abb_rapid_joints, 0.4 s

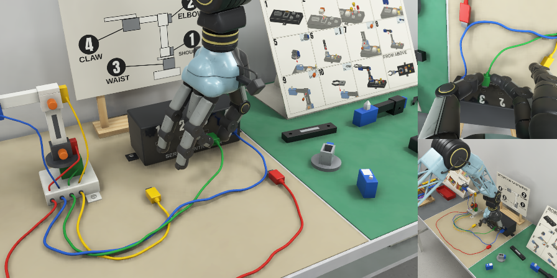R joints 31 50 13 100 -20 27 -84, 719 -249 61, 8 -1 -100, 19 98 0, 12, tips 0 -19 175, 30 95 176, 0 16 177, -30 95 176. Torso joints 583. Camera 241 288 465, 59 -64 -50, -74 -67 -2
MoveAbsJ [30.8,50.5,13.1,99.6,-19.8,27.3,-84.3], vmax, fine, tool0;
g_MoveTo 11.7;
Set_thumb [0.0,-19.4,175.0];
Set_index [30.3,94.9,176.4];
Set_middle [0.0,15.7,177.2];
Set_ring [-30.3,94.9,176.4];
Set_torso [582.9];

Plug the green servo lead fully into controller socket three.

MoveAbsJ [31.9,51.4,14.1,97.7,-18.8,28.3,-84.9], vmax, fine, tool0;
g_MoveTo 0.6;
Set_thumb [0.0,1.5,165.6];
Set_index [30.3,94.5,176.6];
Set_middle [0.0,-15.9,160.7];
Set_ring [-30.3,94.6,176.6];
